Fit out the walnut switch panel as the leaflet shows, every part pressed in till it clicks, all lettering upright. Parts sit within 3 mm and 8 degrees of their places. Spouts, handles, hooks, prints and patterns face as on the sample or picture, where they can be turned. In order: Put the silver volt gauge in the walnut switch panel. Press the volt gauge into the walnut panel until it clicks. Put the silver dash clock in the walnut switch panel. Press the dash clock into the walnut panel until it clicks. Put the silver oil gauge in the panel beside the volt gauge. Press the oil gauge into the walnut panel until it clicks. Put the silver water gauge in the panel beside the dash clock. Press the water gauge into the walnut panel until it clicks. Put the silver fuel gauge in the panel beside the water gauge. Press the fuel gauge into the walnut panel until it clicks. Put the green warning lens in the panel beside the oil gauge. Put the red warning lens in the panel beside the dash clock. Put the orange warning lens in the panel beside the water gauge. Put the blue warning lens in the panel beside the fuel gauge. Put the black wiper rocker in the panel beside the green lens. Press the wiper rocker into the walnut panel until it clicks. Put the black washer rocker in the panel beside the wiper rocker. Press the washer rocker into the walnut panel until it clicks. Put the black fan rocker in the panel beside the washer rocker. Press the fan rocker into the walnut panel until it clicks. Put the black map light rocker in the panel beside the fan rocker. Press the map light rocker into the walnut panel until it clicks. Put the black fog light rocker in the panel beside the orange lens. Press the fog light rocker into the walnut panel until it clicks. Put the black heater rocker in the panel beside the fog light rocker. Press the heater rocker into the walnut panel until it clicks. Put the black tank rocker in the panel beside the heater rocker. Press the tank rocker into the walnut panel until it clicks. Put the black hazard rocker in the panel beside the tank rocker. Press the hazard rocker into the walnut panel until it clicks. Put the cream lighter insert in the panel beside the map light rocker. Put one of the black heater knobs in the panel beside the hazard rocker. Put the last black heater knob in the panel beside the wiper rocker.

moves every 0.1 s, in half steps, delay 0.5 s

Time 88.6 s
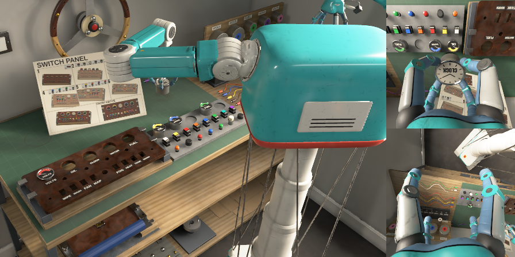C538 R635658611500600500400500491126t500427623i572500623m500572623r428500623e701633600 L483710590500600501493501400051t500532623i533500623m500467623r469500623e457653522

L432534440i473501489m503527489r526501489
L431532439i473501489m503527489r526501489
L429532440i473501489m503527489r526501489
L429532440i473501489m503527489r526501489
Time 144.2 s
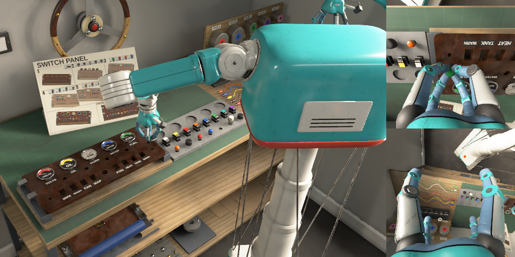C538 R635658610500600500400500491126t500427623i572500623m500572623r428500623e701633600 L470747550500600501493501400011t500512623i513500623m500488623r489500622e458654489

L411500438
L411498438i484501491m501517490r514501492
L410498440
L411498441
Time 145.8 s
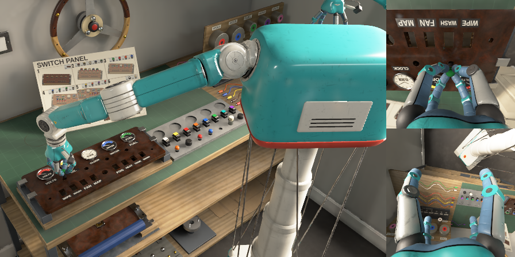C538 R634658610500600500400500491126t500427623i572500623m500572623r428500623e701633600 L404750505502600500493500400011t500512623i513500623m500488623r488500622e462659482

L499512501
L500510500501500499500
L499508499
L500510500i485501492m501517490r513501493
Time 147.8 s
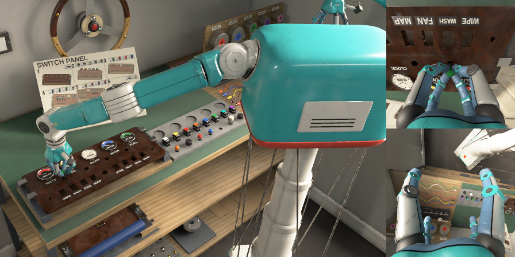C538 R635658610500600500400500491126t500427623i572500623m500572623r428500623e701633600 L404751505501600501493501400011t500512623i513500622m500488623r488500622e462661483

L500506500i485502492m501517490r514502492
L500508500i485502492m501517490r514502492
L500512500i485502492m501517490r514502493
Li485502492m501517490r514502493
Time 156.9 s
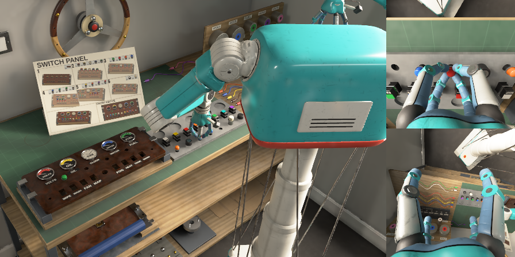C538 R635658610500600500400500491126t500427623i572500623m500572623r428500623e701633600 L523768583500600500493500400013t500514623i513500623m500488624r487500623e484700523

L424450451
L415466445
L414476444
L414480444
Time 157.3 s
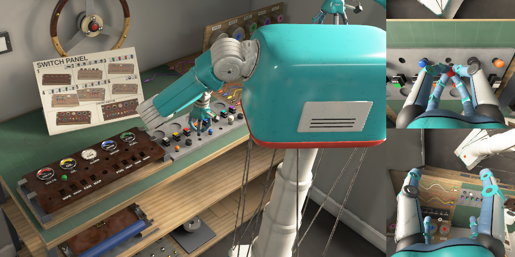C538 R635658611500600500400500491126t500427623i572500623m500572623r428500623e701633600 L521758582500600500493500400011t500514622i511500622m500489623r489500622e481697523

L412486442
L411490444
L410494442
L410496442
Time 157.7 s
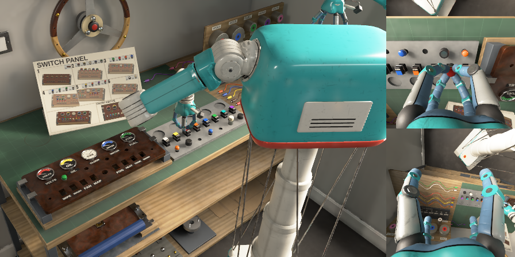C538 R635658610500600500400500491126t500427623i572500623m500572623r428500623e701633600 L504749571500600500493500400011t500514622i511500622m500489623r489500622e469685511

L411498444e494440456
L410498445
L411498444
L410498442
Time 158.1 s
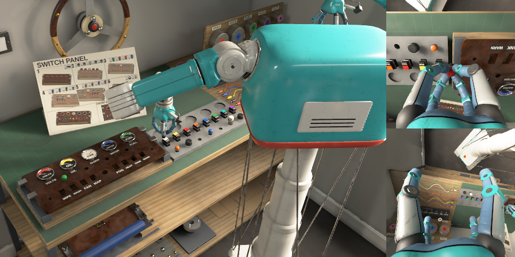C538 R635658610500600500400500491126t500427623i572500623m500572623r428500623e701633600 L484746559500600500493500400011t500514622i511500622m500489623r488500622e461669496

L410498442
L410498445
L410498445i487501492r513501493
L410498445
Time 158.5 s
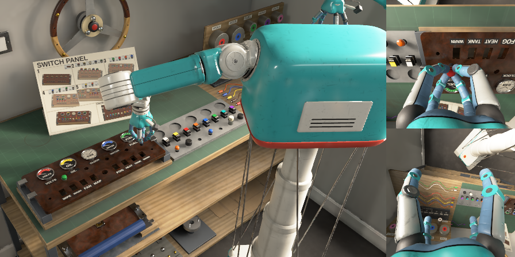C538 R635658610500600500400500491126t500427623i572500623m500572623r428500623e701633600 L464746546500600500493500400011t500514622i511500622m500489623r488500622e459654486

L411500444
L415504445t500489494i487501493r513501494
L429514457i487501493r513501494
L450524470i487501493r513501493
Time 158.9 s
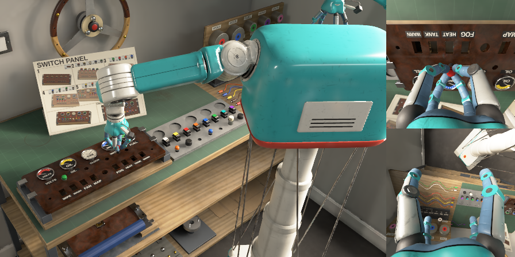C538 R635658610500600500400500491126t500427623i572500623m500572623r428500623e701633600 L444746534500600500493500400011t500514623i511500622m500489623r488500622e460645481

L474518484i487501493r513501493
L492508494i487501493r513501493
Li487501493r513501493
Li487501493r513501493
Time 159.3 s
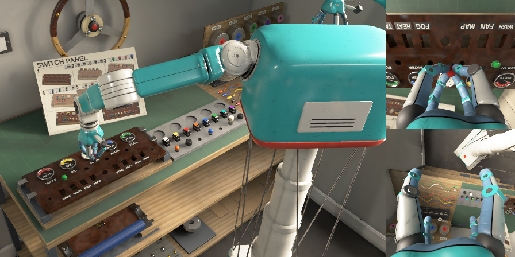C538 R635658610500600500400500491126t500427623i572500623m500572623r428500623e701633600 L425747522500600500493500400011t500514622i511500622m500489623r488500622e461647478

Li487501493m499516490r513501493
Li487502493m499516490r513502493
Li487502493m499516490r513502493
L501498501500502497500i487502493m499516490r513502493
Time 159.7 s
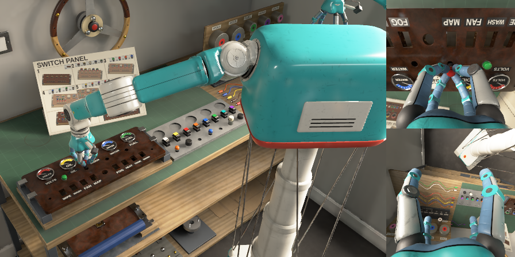C538 R635658610500600500400500491126t500427623i572500623m500572623r428500623e701633600 L420750519500600500493500400011t500514622i512500622m500489623r488500622e462653478

L503498503499502496500i487502493m499516490r513502493
L501500501499500496500i487502493m499516490r513502493
L500502500i487502494m499516490r513502493
L501506499i487502494m499516490r513502493
L500508500i487502493m499516490r513502493
L500508500i487502493m499516490r513502493
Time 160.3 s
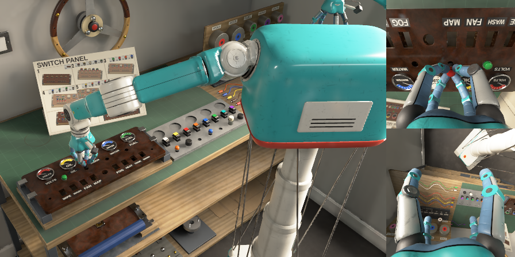C538 R635658610500600500400500491126t500427623i572500623m500572623r428500623e701633600 L420750519501600500492500400011t500514622i512500622m500489623r488500622e462654479

L500508500i487502493m499516490r513502493
Li488502493m499516490r513502493
Lt500488493i488502493m499517490r513502493
Li488502493m499517490r513502493
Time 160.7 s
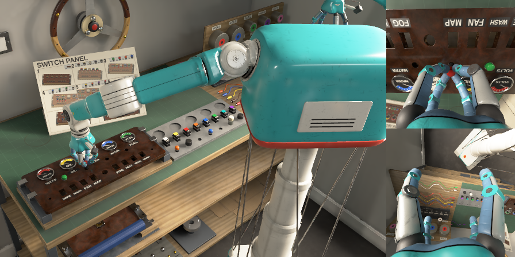C538 R635658610500600500400500491126t500427623i572500623m500572623r428500623e701633600 L420752519503600499492500400011t500514622i511500622m500489623r488500622e462655480

Li488502493m499517490r513502493
L500500497t500486492i484502491m499520487r517502491
L500508497t500479486i474502483m499529478r526502482
L499518499t500477484i472502479m499532474r529502478
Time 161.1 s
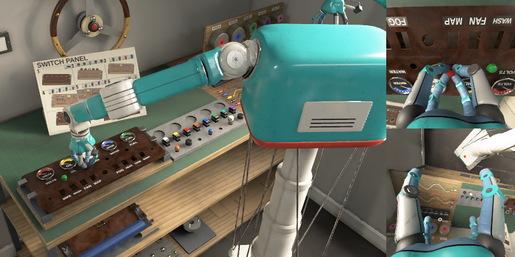C538 R635658610500600500400500491126t500427623i572500623m500572623r428500623e701633600 L420753519503600499492500400011t500514622i511500622m500489623r488500622e462657480

L500522500i471502479m499532474r529502479
L500520500i471502479m499531475r529502478
L500518500i471502479m499530475r528502479
L500524500t500479486i470500476r530500477
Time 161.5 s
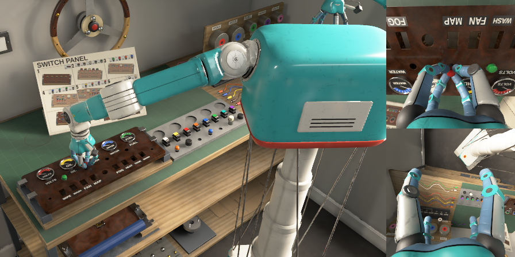C538 R635658610500600500400500491126t500427623i572500623m500572623r428500623e701633600 L420754519503600500492500400011t500513622i511500622m500489623r488500622e462657480

hold
L500522500
L500512500
L500502500
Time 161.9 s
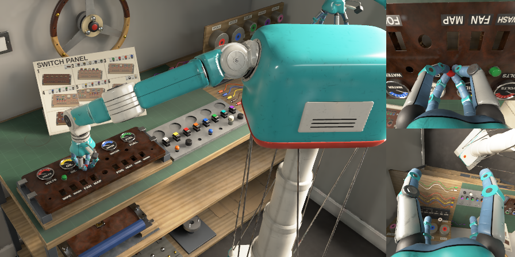C538 R635658610499600500400499491126t500427623i572500623m500572623r428500623e701633600 L420757519502600500492500400009t500513622i511500622m500490622r489500622e462660481

L500500500
hold
hold
L500496500
